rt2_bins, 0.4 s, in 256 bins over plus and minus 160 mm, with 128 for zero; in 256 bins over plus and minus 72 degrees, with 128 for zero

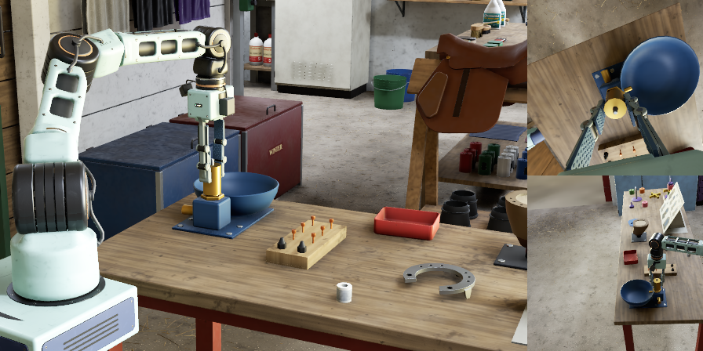R 638 130 954, 1 0 -100, 100 4 1, 40. Base. Camera -882 -935 1470, 82 50 -27, 52 -85 1

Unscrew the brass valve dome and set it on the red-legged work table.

0 128 128 128 128 128 140 201 128 128 128
